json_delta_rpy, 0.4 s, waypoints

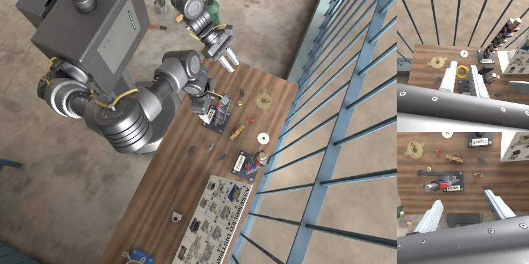R 503 -72 1094, 23 4 -97, 16 -99 0, 80. L 521 99 1130, 75 -16 -64, -21 -98 0, 24. Base. Camera 610 -393 2016, -11 23 -97, 91 41 0

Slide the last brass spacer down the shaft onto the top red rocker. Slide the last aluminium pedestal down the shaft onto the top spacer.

{"right": {"position": {"x": 17.2, "y": -106.8, "z": 29.4}, "rotation": {"roll": 3.6, "pitch": -19.7, "yaw": 13.9}}, "left": {"position": {"x": -45.7, "y": -88.9, "z": -26.0}, "rotation": {"roll": 0.2, "pitch": -0.1, "yaw": 10.5}, "grip": 0.01}, "base": {"forward": -0.1, "left": 0.0, "turn_left": 0.0}}
